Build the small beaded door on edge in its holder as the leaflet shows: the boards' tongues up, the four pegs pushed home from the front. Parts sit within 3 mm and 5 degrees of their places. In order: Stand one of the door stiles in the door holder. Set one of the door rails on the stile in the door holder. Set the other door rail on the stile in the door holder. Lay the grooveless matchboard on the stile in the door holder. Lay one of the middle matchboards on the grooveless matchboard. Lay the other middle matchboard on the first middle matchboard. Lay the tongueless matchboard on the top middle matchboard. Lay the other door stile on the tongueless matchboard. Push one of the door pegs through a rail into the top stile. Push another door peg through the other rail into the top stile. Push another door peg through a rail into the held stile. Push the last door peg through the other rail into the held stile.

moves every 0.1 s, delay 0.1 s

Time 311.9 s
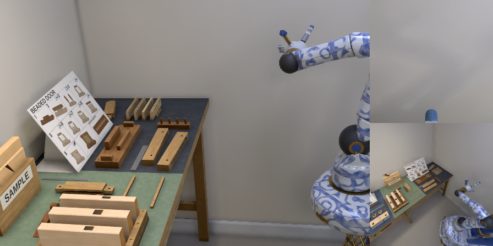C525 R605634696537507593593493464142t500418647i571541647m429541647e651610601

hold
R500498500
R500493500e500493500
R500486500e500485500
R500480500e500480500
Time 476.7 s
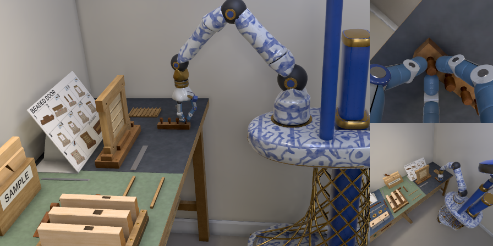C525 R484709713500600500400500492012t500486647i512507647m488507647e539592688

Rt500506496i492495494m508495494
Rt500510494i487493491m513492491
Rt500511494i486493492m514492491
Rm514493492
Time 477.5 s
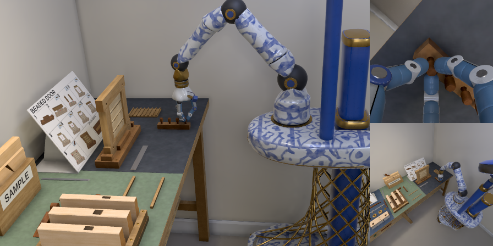C525 R484709713500600500400500492009t500488646i511506646m489506646e539592688

R500492500
R500483500500501502500
R500475499501503504500
R500469498502508509500
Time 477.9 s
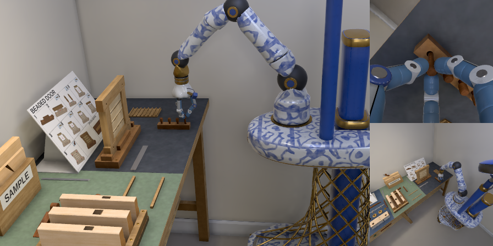C525 R484702713497600501400497494009t500488646i511506646m489506646e543589686

R498467497503512515500
R495469495503514520500
R492472493503516523500
R489474491501517524500
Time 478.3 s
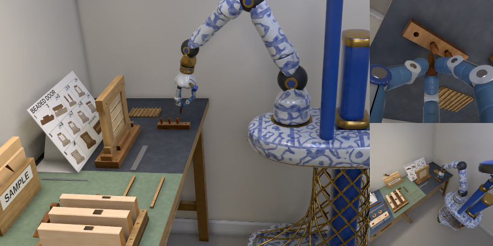C525 R481688711470595510406469514009t500488646i511506646m489506646e558579680

R486475489499516525500
R484477488497514525500
R482479487496513525500
R483482489495512522500
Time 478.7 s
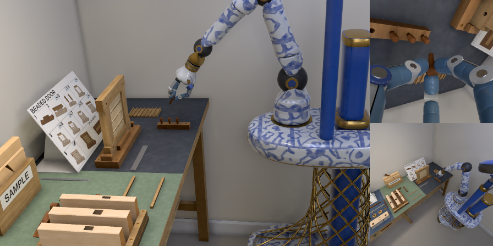C525 R473678707440578518430438534009t500488646i511506646m489506646e569575676

R484485491494509519500
R483486491493508519500
R479484489490508522500e496503514
R475484486487508524500
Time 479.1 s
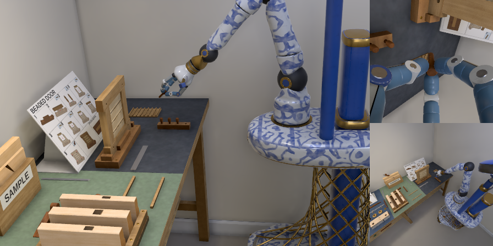C525 R466671704424562521452426547009t500488646i511506646m489506646e571575681

R472485486484507525500
R472487489483506525500
R471489491483505525500
R471492493482504524500
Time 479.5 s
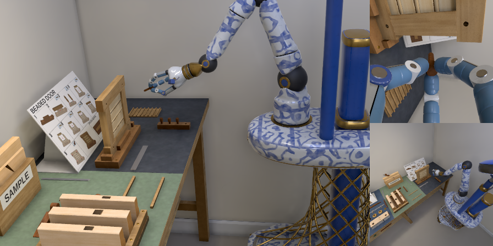C525 R454664699408535519487428568009t500488646i511506646m489506646e564579689

R471495496482503523500
R473497498484502521500
R480499499488501515500
R487500500492500510500
